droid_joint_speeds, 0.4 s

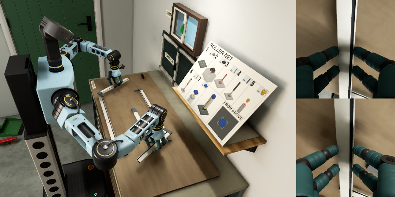R joints 60 68 -59 105 -100 95 93, 456 -336 72, 0 0 -100, -51 86 0, 19, tips 18 -18 130, 19 18 130, -19 18 130, -19 -17 130. L joints 81 73 -86 123 -95 88 -11, 394 276 72, 0 0 -100, 49 -87 0, 19, tips 18 18 130, 19 -17 130, -19 -17 130, -19 18 130. Torso joints 657. Base. Camera 122 -1026 937, 30 74 -60, 94 -34 6

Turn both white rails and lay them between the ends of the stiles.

[-0.04, -0.01, 0.06, -0.01, -0.01, 0.02, 1.12, 0.96, 0.000, 0.000, 0.000, 0.000, 0.000, 0.000, 0.000, 0.000, 0.000, 0.000, 0.000, 0.000, -0.03, 0.00, 0.03, 0.00, -0.01, 0.01, -1.11, 0.96, 0.000, 0.000, 0.000, 0.000, 0.000, 0.000, 0.000, 0.000, 0.000, 0.000, 0.000, 0.000, 0.000, 0.000, 0.000, 0.000]
